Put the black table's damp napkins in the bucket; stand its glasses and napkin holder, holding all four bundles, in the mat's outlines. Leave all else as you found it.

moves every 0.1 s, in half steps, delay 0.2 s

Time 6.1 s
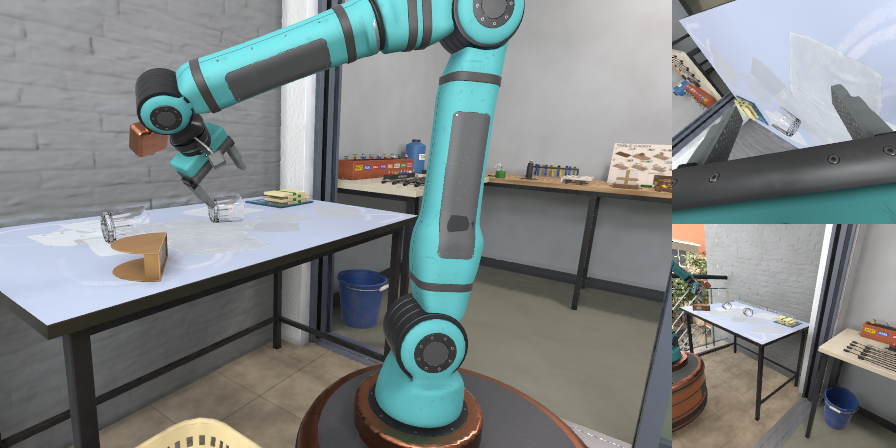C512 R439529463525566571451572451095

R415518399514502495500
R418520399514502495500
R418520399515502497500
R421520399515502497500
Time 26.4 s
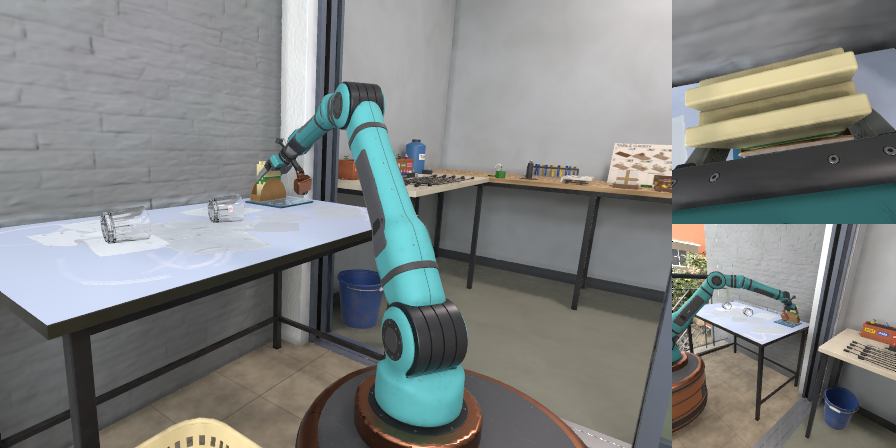C512 R428546674437566541555500584098

R502496496
hold
hold
hold
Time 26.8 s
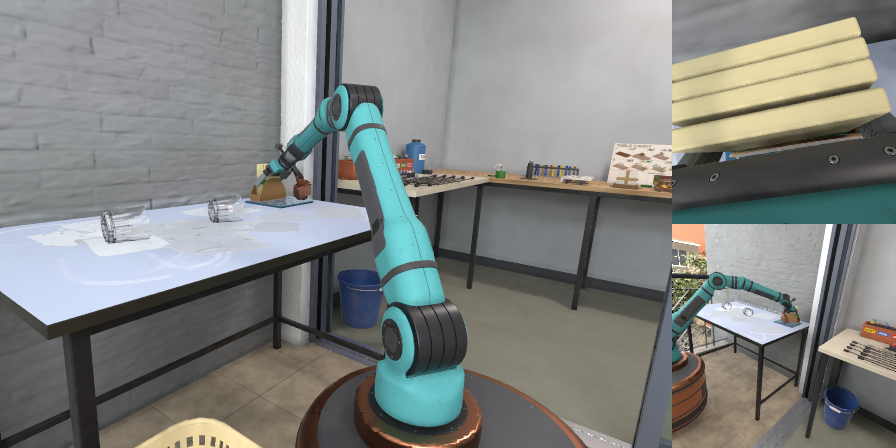C512 R427550674438567540554500584109

hold
R516476488
R533452478
R551420465502500499500
R556400461505498496500
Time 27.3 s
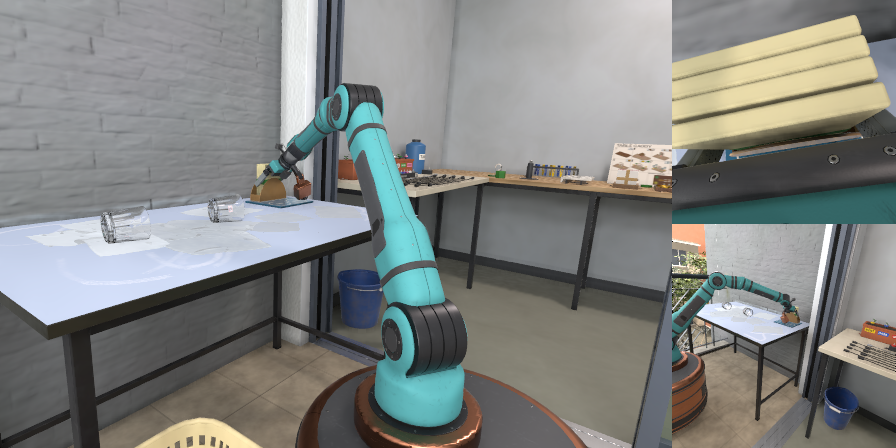C512 R428550674438567540554500584109

R539386466509496488500
R522376476513494481500
R501372484518494474500
R493374490520492470500
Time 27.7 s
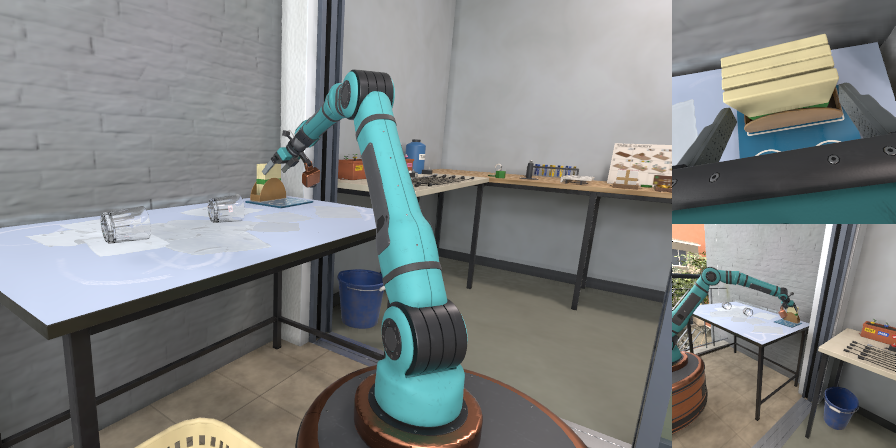C512 R437535668439568541554497584109

R490386490522490469500
R491406492522490466497
R488430491523490463500
R487446489524490462497
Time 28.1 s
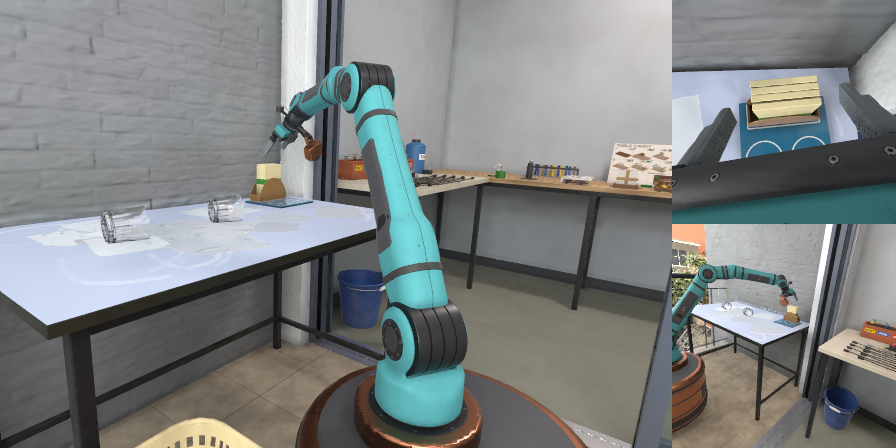C512 R436513666449572546547479586109

R488458491522488462500
R490466490522488462500
R490472490519488461500
R487478489520488460495
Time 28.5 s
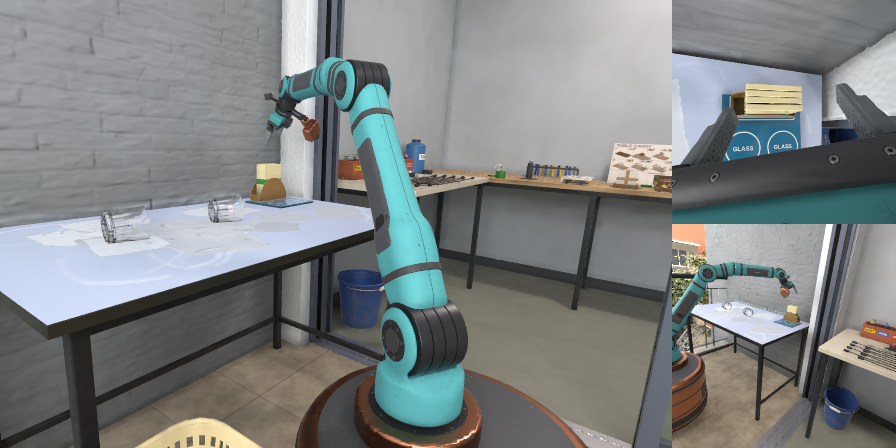C512 R434503665462576554534457584104

R487480489519488461500
R488484491518490460500
R490486490516490461500
R490488490515488459495
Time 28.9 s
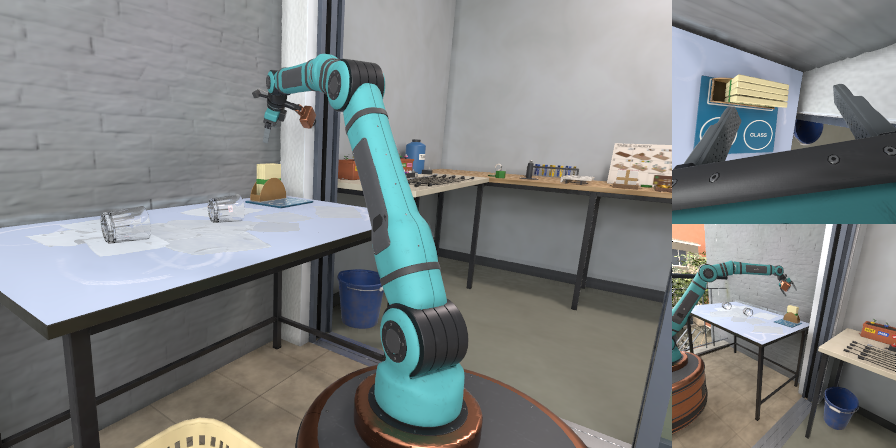C512 R432499664477576560515442580099

R489490488515488459500
R489490488514488458497
R487492489514490458500
R487494489514490458500
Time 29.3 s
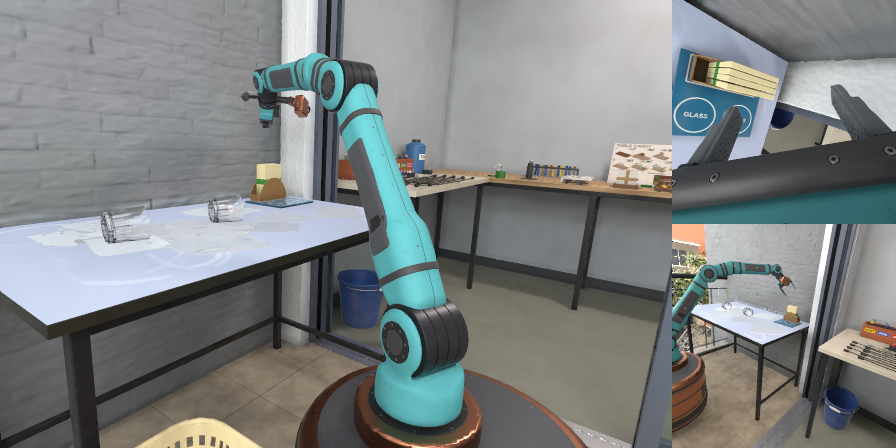C512 R430497662491575566493433574094

R489496488511490457500
R489496488511490457495
R489498488508492457500
R487502489508492457500
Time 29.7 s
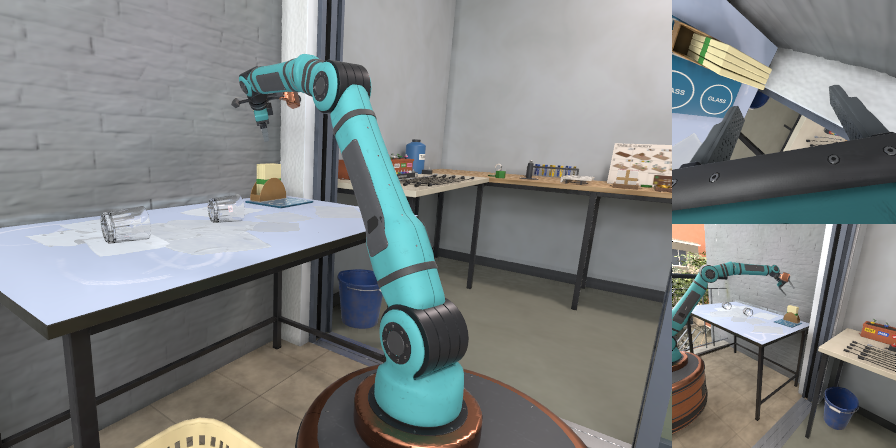C512 R427497661505569572471432568091

R489506488508492457500
R489508488508492457495
R488512487507492455500
R488516487505492456500
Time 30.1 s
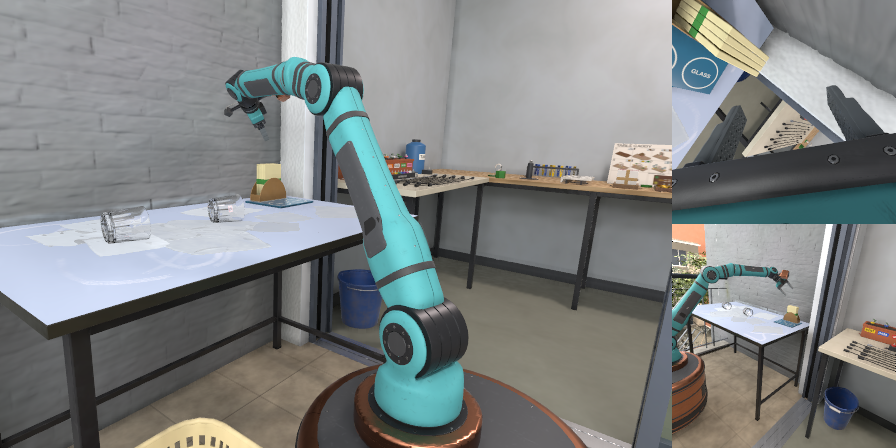C512 R425498659519563576450440562086

R486522488504494455500
R488524487505496456497
R487534489504496455500
R486544488502496456500
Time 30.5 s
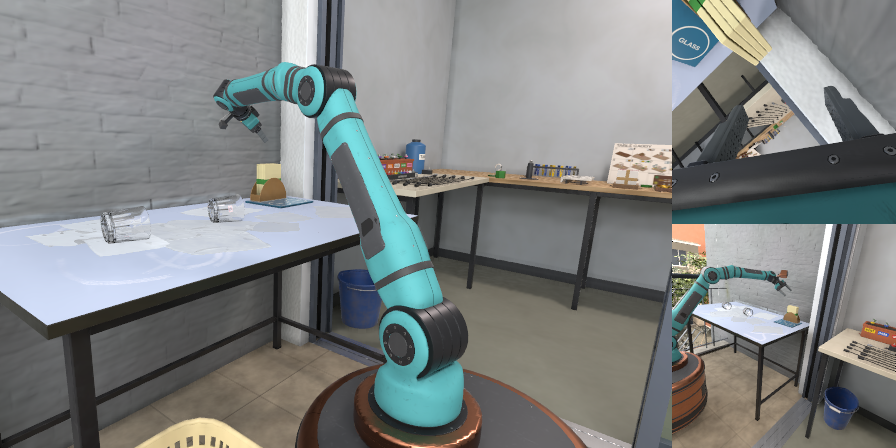C512 R423501657531553579432454558081

R486554488501496454500
R488566487501498454500
R488584487501498457500
R486598488500500460500
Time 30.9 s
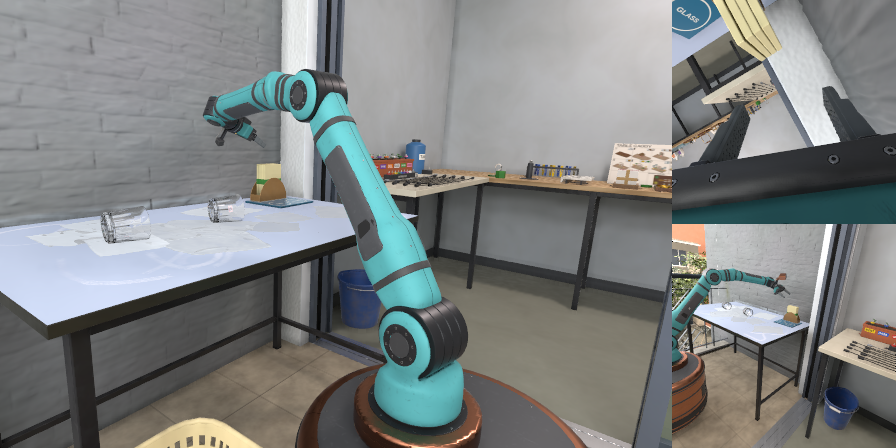C512 R420510655544539581420477555078

R490592490501500467500
R494572492499500476500
R498542494499500486500
hold
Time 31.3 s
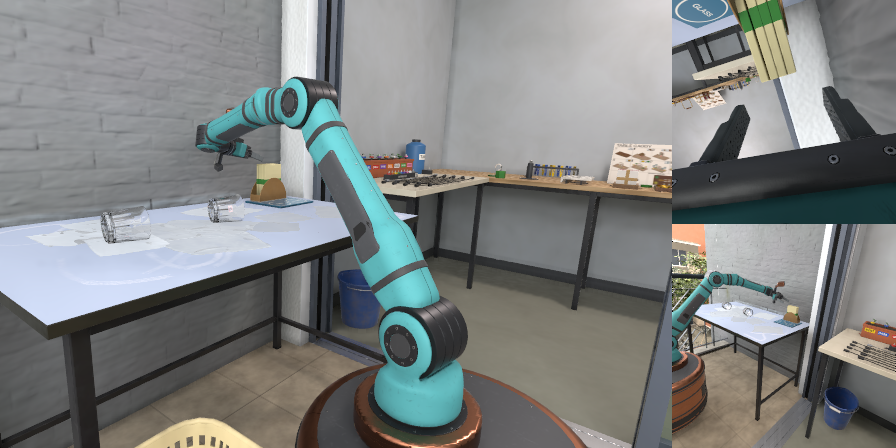C512 R418525654551529581416494554078

hold
hold
hold
hold
R509502513
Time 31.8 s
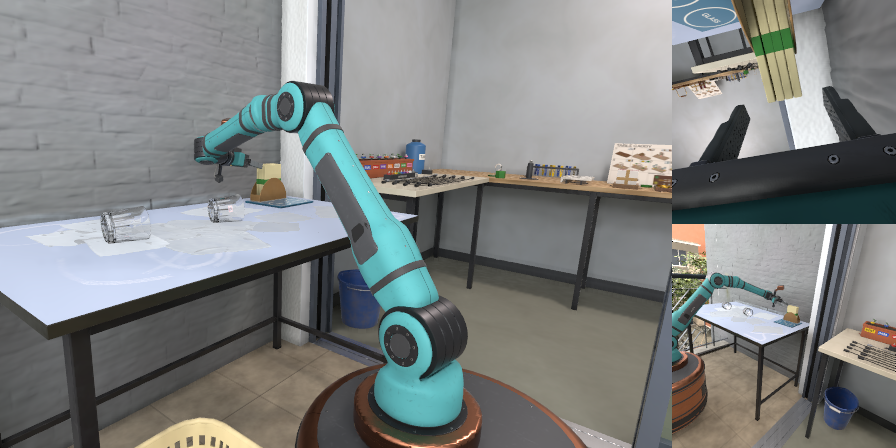C512 R418531654552526581416500554078

R521508529
R530512545
R534514547
R532512543
R527510537
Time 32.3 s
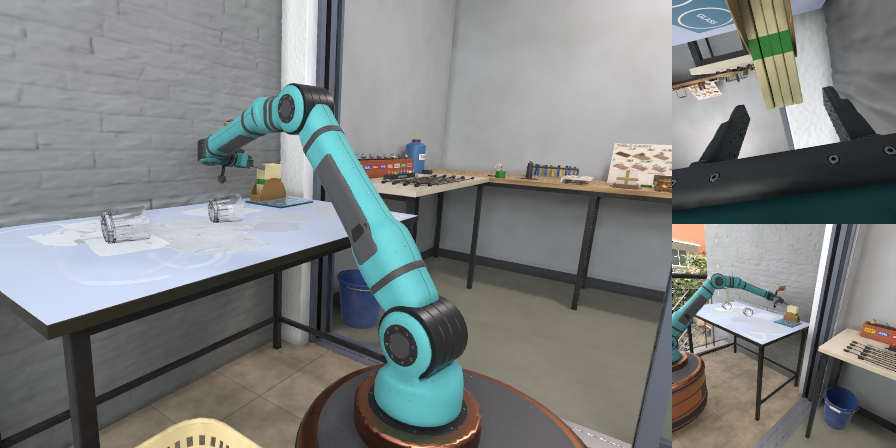C512 R421532658552526581416500554078

R518504524
R510500510500502500500
hold
R500496497500500500495
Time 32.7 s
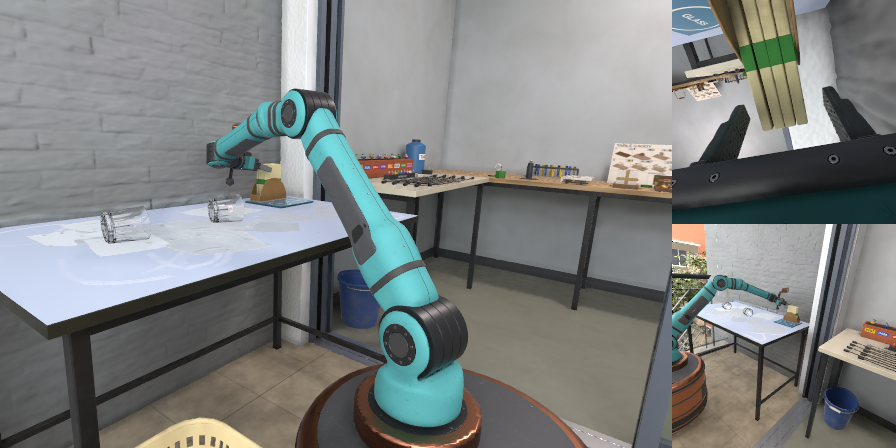C512 R426535665552526581416500554078

hold
R500496497500500500495
hold
R500496497501500502495
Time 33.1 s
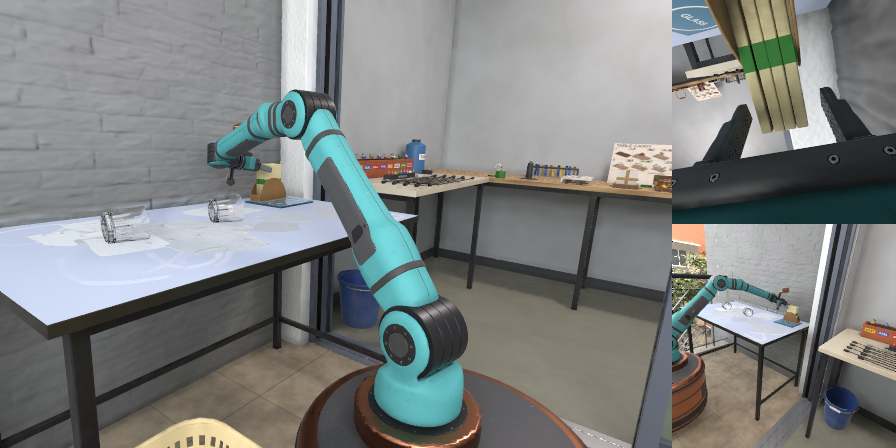C512 R426535666553526581416500555073

hold
R500496497500500500495
R500496497
R500496497500500500495
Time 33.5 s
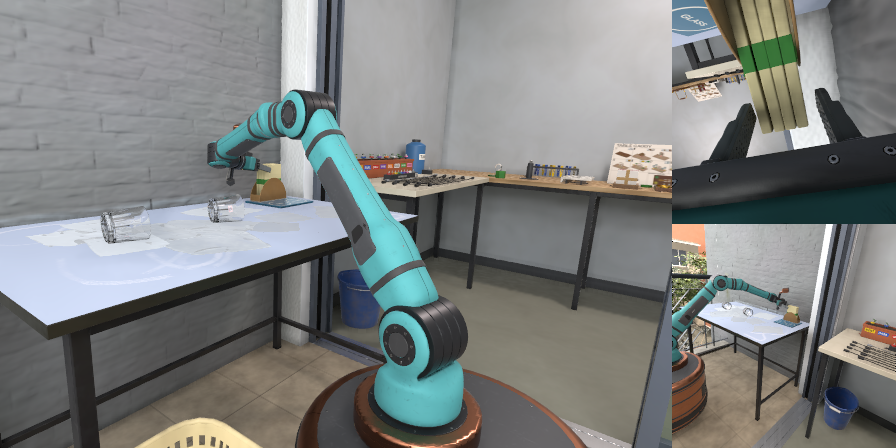C512 R426535666553526581416499555059

hold
R500496497502500499495
hold
R499498498500500500495
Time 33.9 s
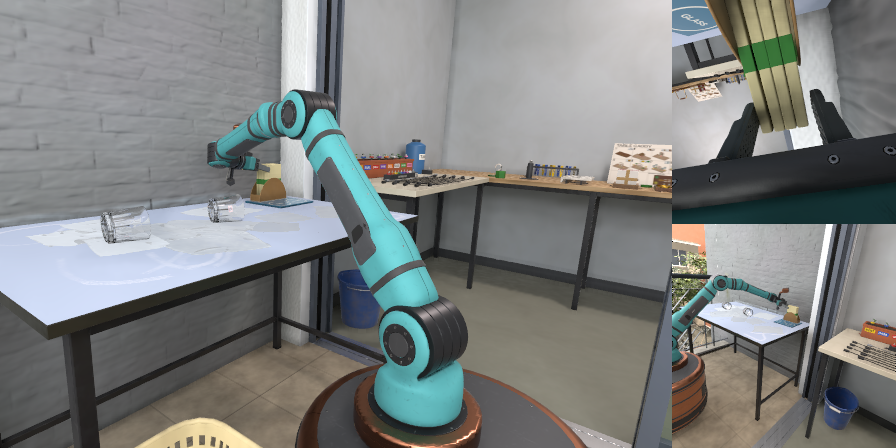C512 R426535666553526581416500555053

hold
R502496499500500500495
hold
R500496497500500500495
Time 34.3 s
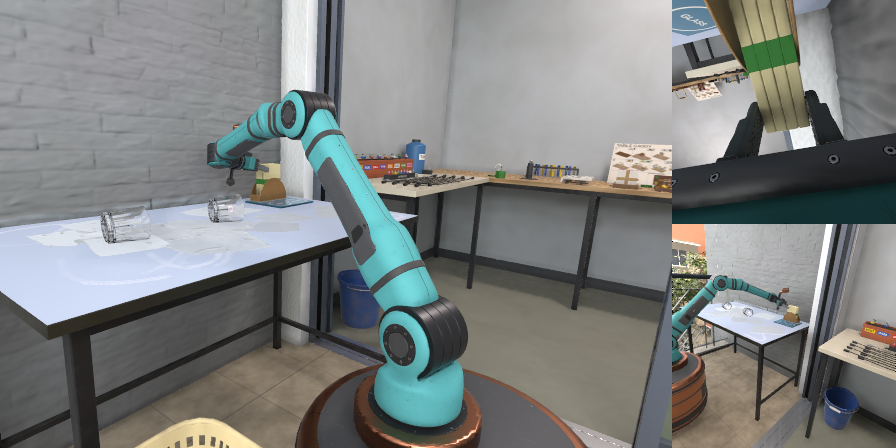C512 R426535666553526581416500555044

hold
R502496496501500502495
hold
hold
hold
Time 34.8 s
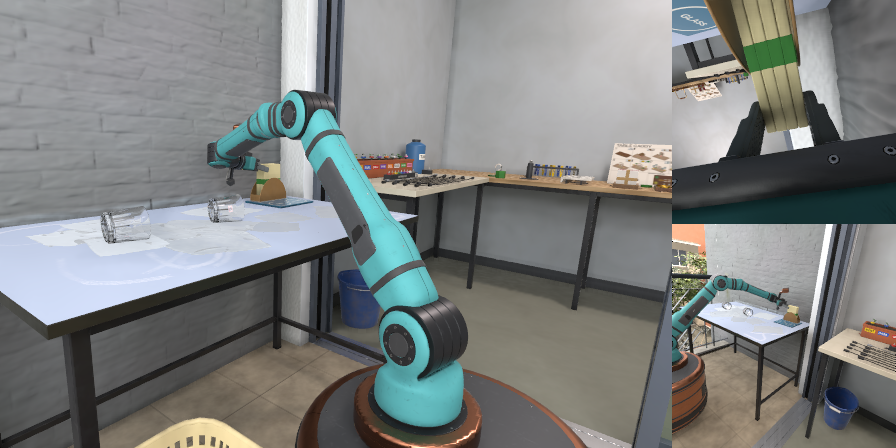C512 R426535666553526581416500555040

R500496497500500500505
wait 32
R501482502492500503508
R505470506483500510500
R509462508473500517500
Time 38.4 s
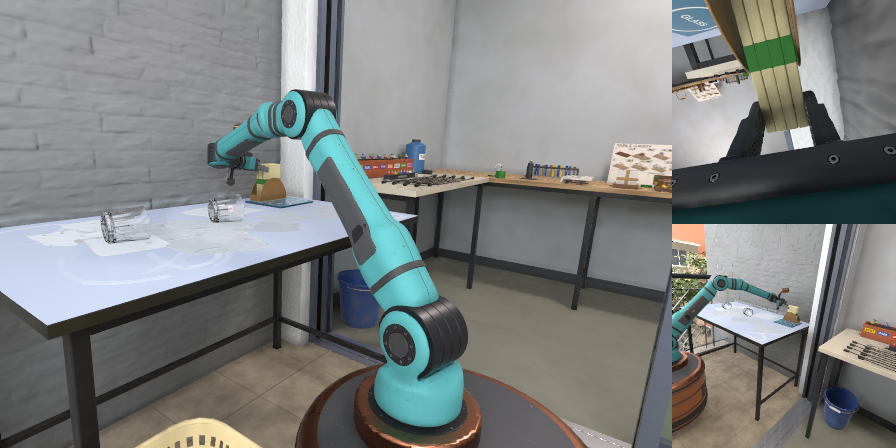C512 R426535666553526581416500555040

R512466509467500522500
R509472508463500525500
R510476510462500526500
R507482510462500526500
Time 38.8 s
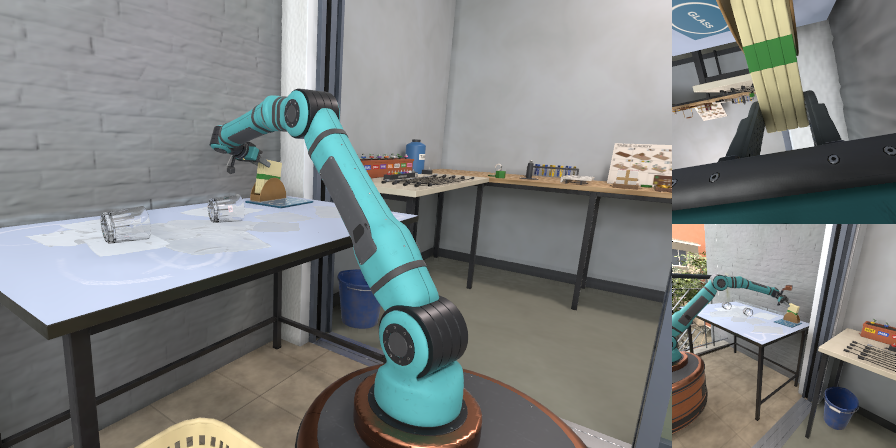C512 R427530667549545575416500555041

R509486508463500525500
R509492508463500525500
R508496507463500525500
R508502507462500526500
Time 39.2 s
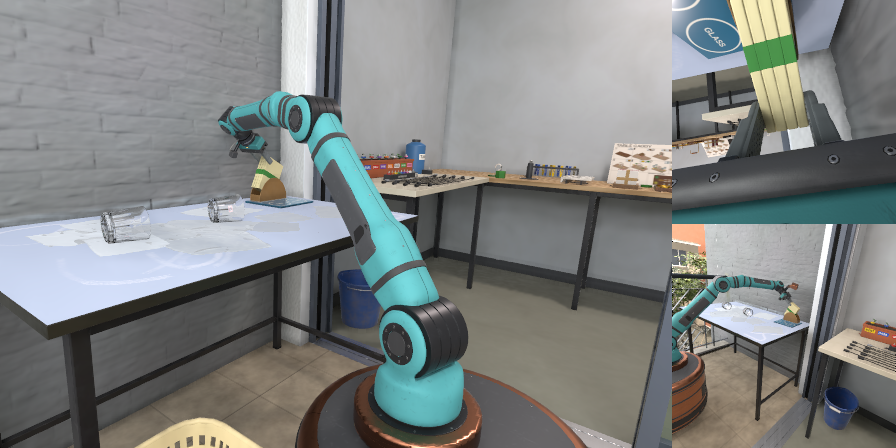C512 R428528670540568561416501555041

R509508508462500526500
R509510508462500526500
R511512512463500525500
R514526519465500523500
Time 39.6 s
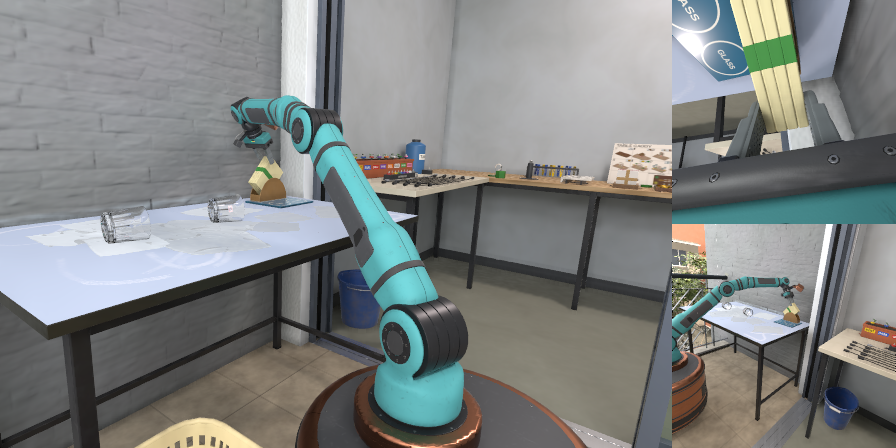C512 R429529671528586542416500555041

R524542532471500519500
R531560542481502511500
R533572545492502506508
R528558534
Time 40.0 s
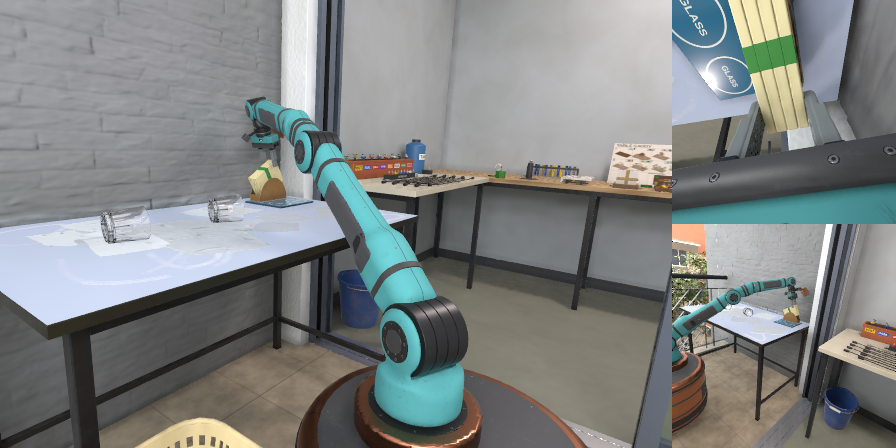C512 R432533676515596524416500554042

R521538522
R510518510
hold
hold
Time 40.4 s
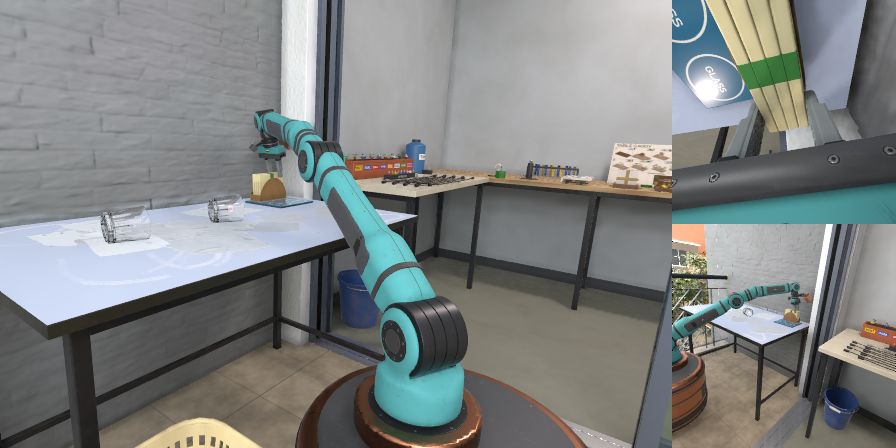C512 R436543682514597522416500555042

hold
R502502499500500500500
hold
hold
hold
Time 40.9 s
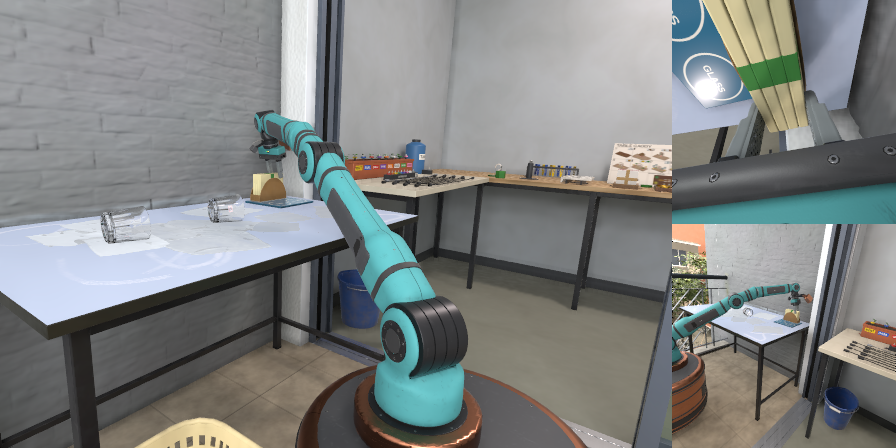C512 R437544682514597522416500555041

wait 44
R500502497500500500528
hold
hold
hold
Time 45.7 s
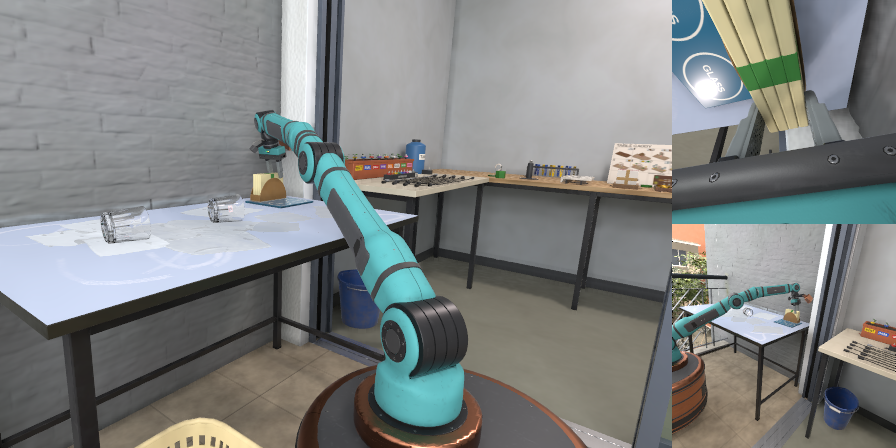C512 R437544683514597522416500555043

R501488492
R493472480
R483448467
R471424447
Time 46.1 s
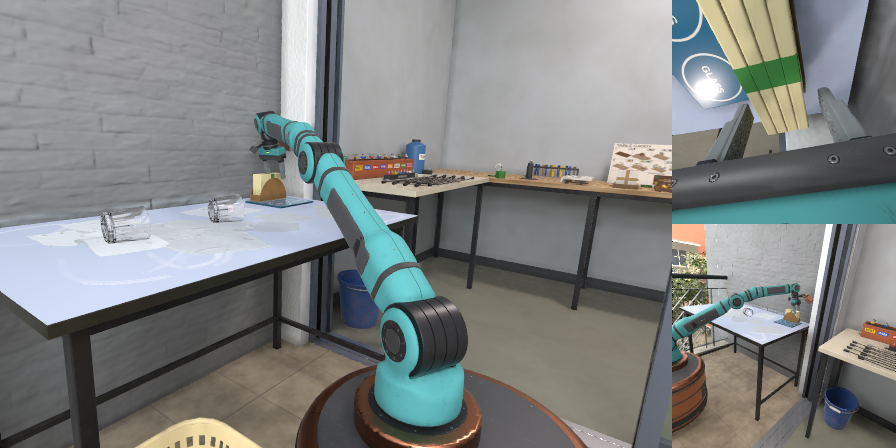C512 R437544683514597522416500555069

R467418432498502501505
R471438417495504506500
R480466405491506512500
R483492393489508518509
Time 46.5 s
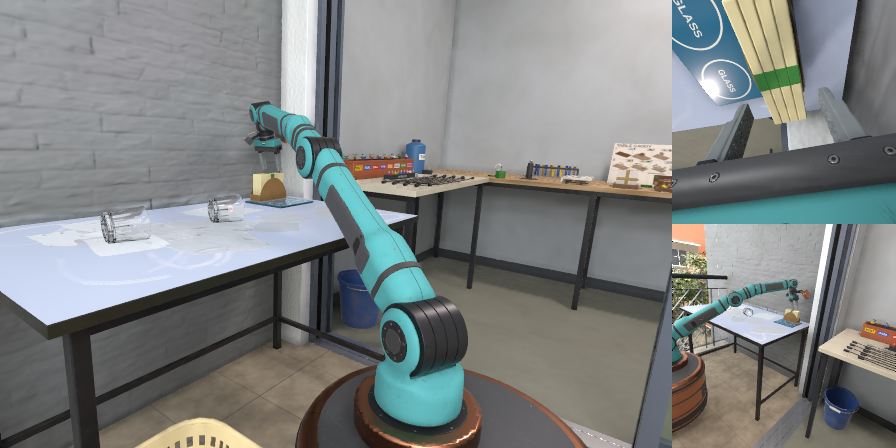C512 R432534675514597521416500555069

R484504380485510521500
R484510370482512523513
R483512366482514523500
R485510365481514524504
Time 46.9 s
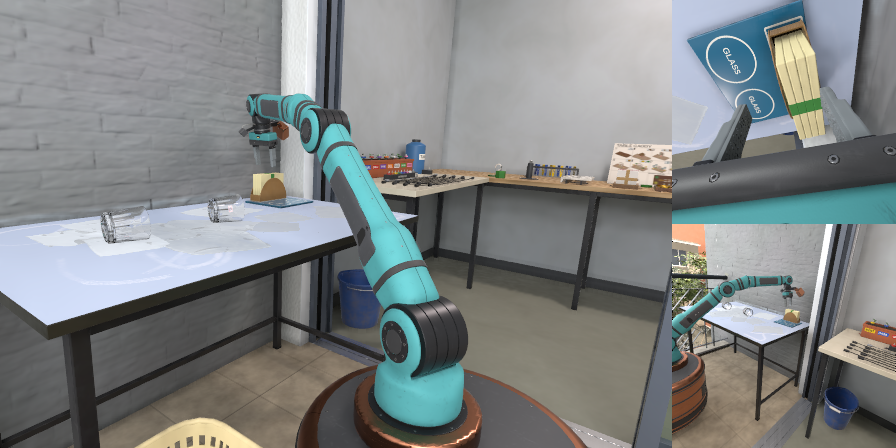C512 R429531658506599515419496559078

R485510365481512521500
R485510365479512523505
R483510366479512523500
R483508366479512523504
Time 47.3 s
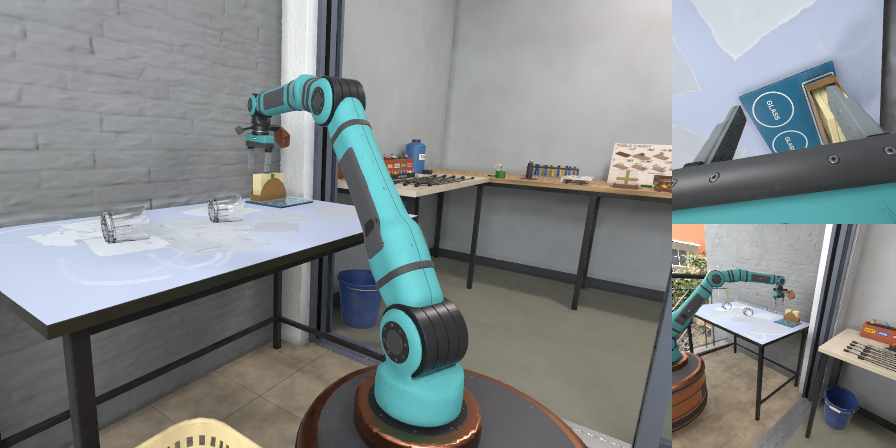C512 R426533634493600503425492566086

R483508366478512521500
R483508366479512518504
R484508367477512519500
R484508367477512519504
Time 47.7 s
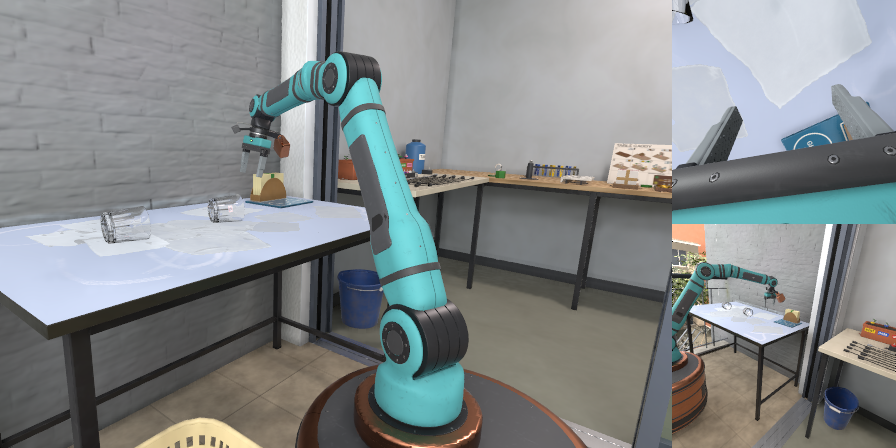C512 R423536611479598492432491573095

R486508366477512519500
R484508367477510519504
R484506370477510517500
R486506383479508515500
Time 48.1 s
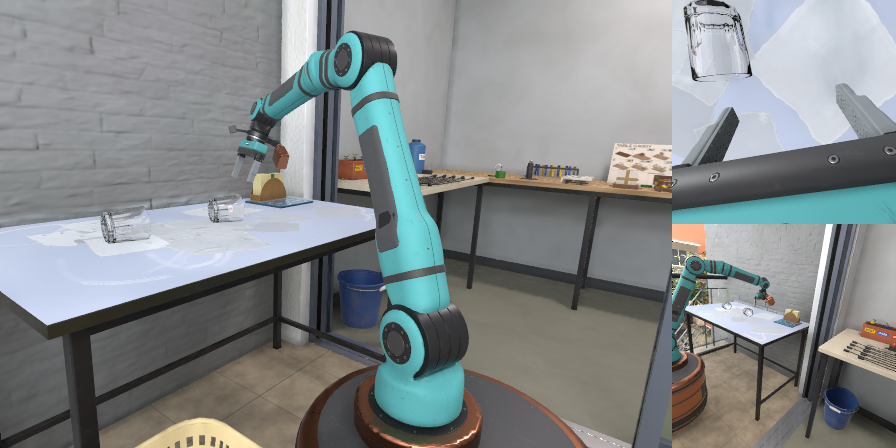C512 R420538587467593481439494579103

R488504402482508513500
R493502433487504509500
hold
R499498488
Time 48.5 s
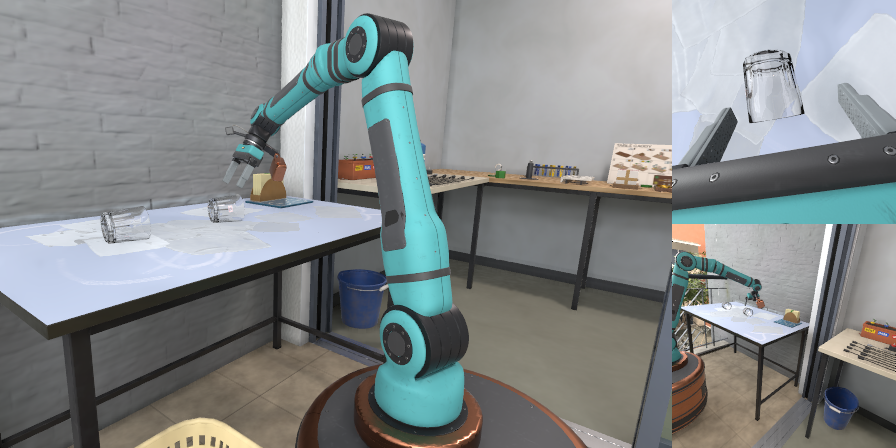C512 R417540566457586472444499583107

hold
hold
hold
R498518494
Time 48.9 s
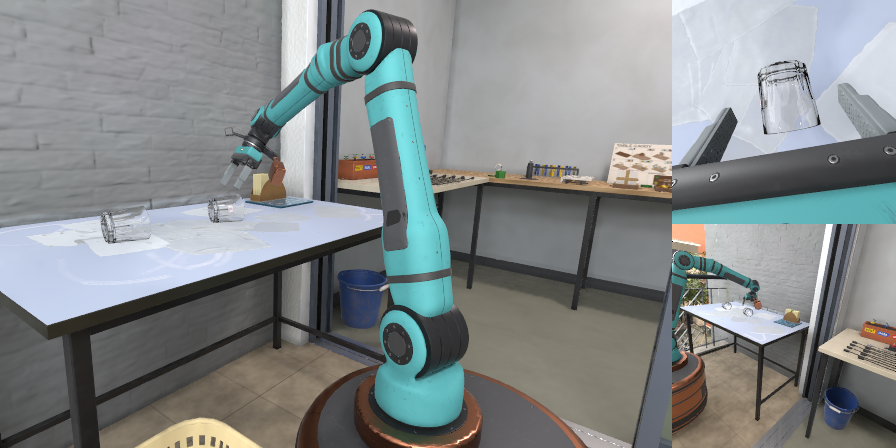C512 R417540562455584470444500583107

R493542490
R488566484500502500500
R484574482
R484568482
R481558484
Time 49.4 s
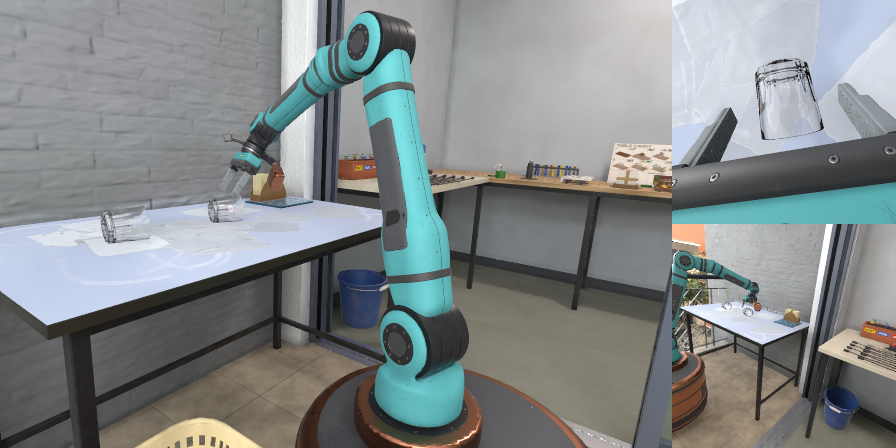C512 R416546561455584470445500583107

R482546486
R484538489
R491524492
hold
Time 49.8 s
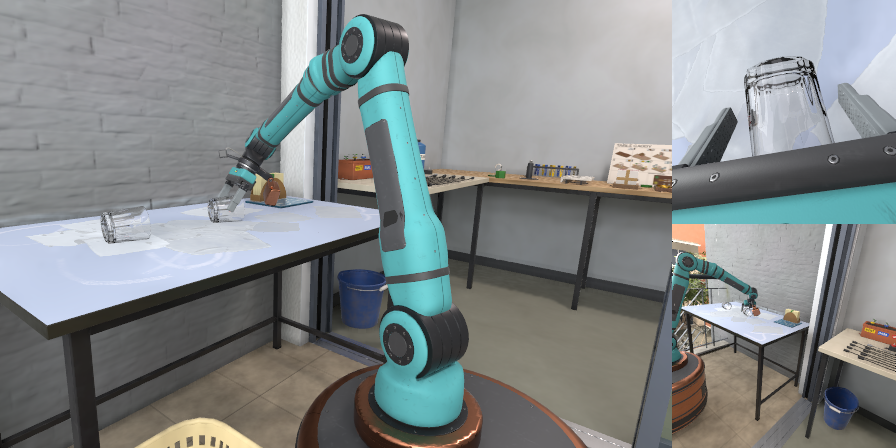C512 R413558558455584470445500584107

hold
R500498497501500502460
R500498497501500502460
R500498497500500500460
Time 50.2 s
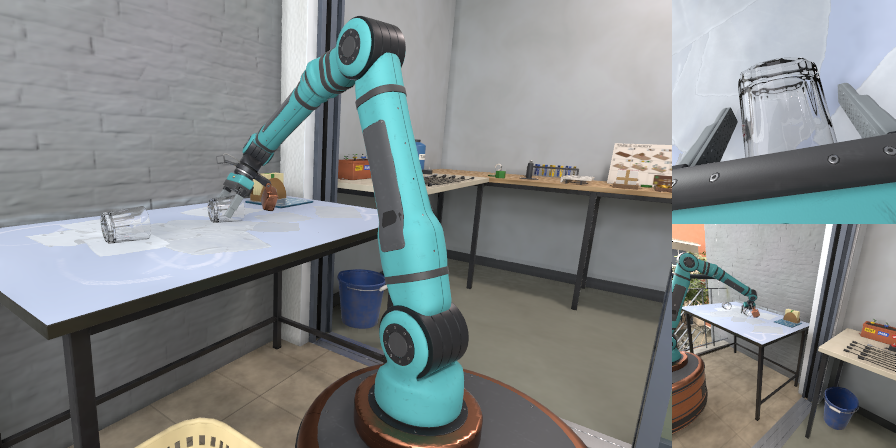C512 R411561558455584470445500584107

R500496497500500500460
R499496498500500500490
R502496499500500500490
R502496499500500500490
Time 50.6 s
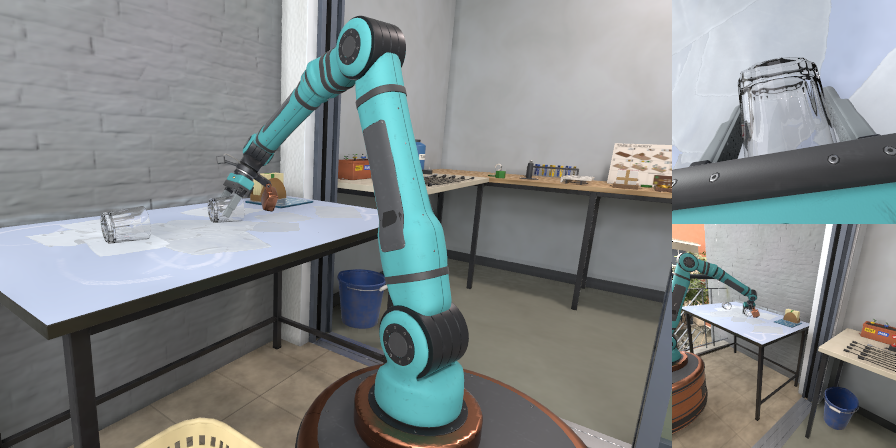C512 R411562558454584470445500584078

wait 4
R500470497
R502442503503500498500
R511412522509498496500
R526406545517496490500
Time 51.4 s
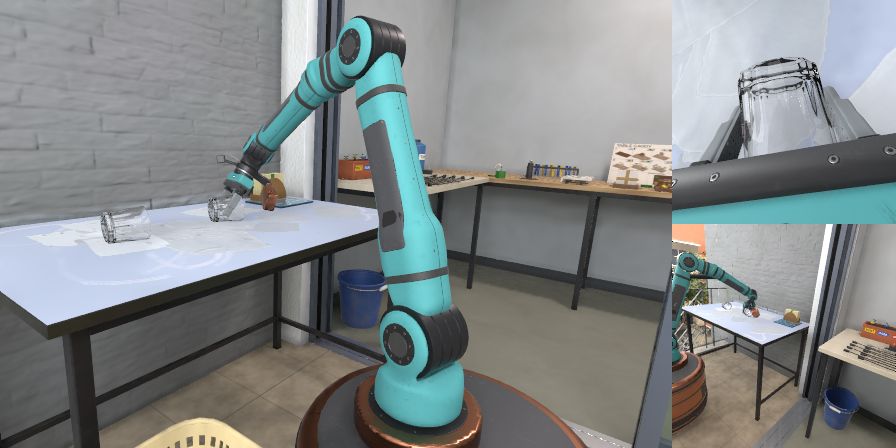C512 R411560558454584470445500584078

R539424576525494484500
R550454598531494477500
R555480608534494475500
R557494612534492472500
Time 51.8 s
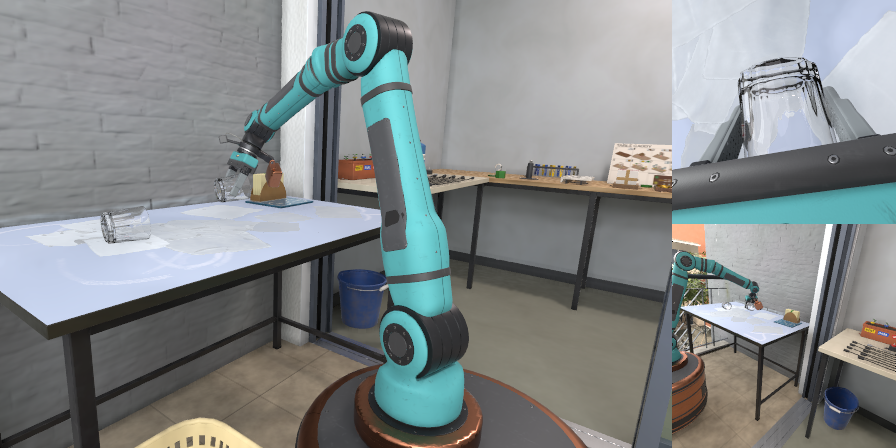C512 R416545567461590479443495582078

R557496612534492472500
R559498613534492472500
R559498613534492472500
R559496613536492471500
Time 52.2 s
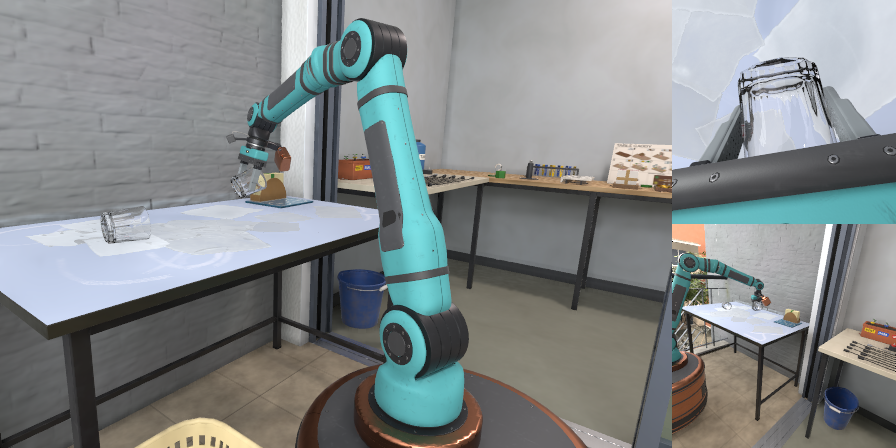C512 R426544587477597496438489577078

R557494612535492469500
R557494614535492469500
R559494613532492469500
R559494613532492469500
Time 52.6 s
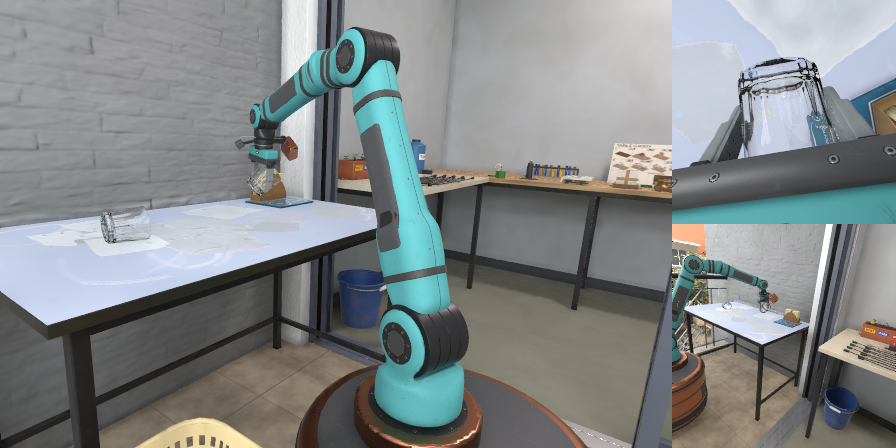C512 R436544607495599516431485571078

R559492613532492469500
R557492612533492468500
R557492612532492466500
R557490612531492467500
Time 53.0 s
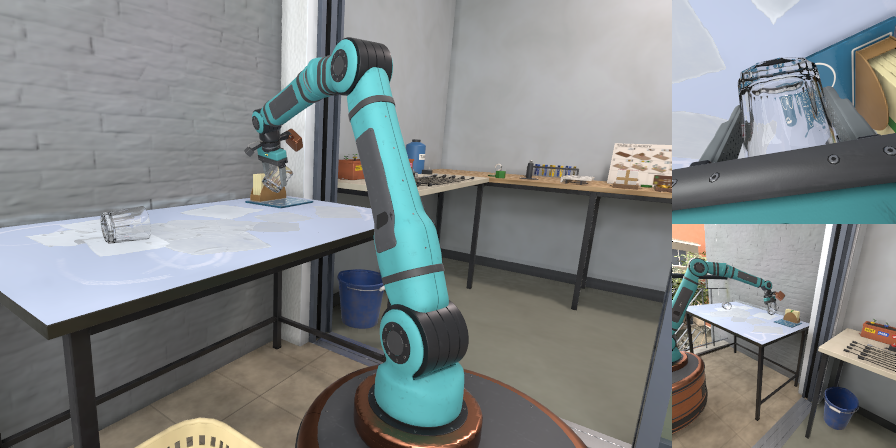C512 R446543627511593534425485565078

R557490612529494466500
R557488612529494466500
R556490610531494465500
R552494608529494466500
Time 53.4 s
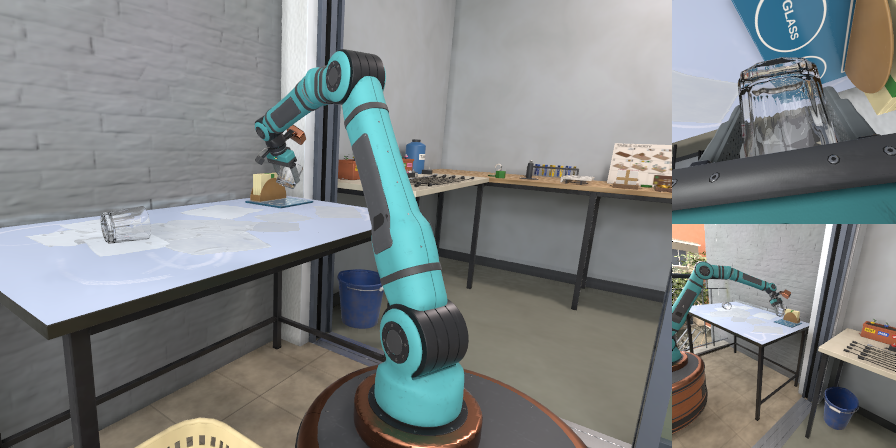C512 R456542647527582551420490559078

R539514600528494467500
R521534586525496469500
R499552553516496478500
R485552523509498488500
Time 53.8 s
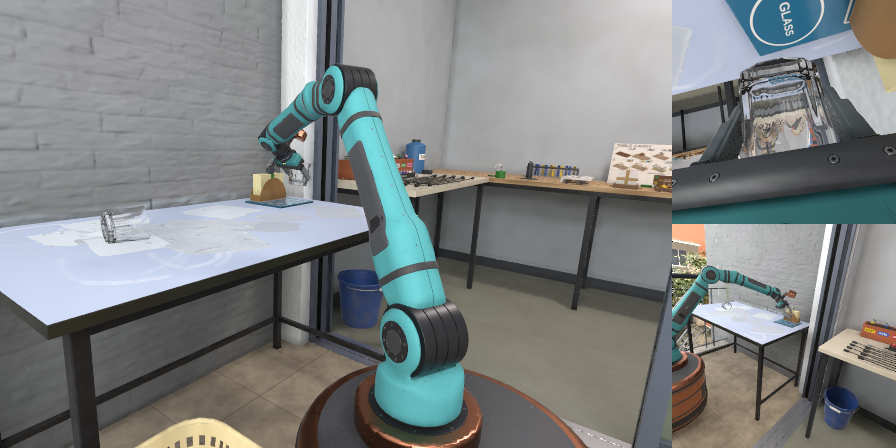C512 R464543666540565564417497555078

R484534502
R490514497
R498502497
hold
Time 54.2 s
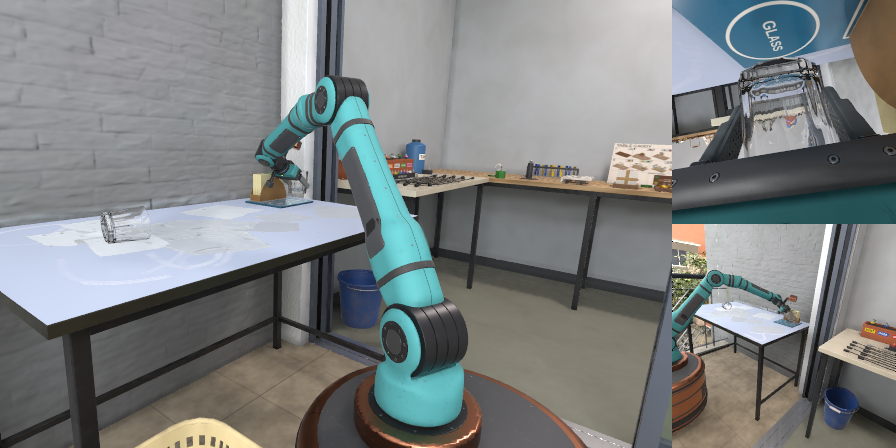C512 R462551671544558568416500554078

hold
R496516495
R492534496
R492544496
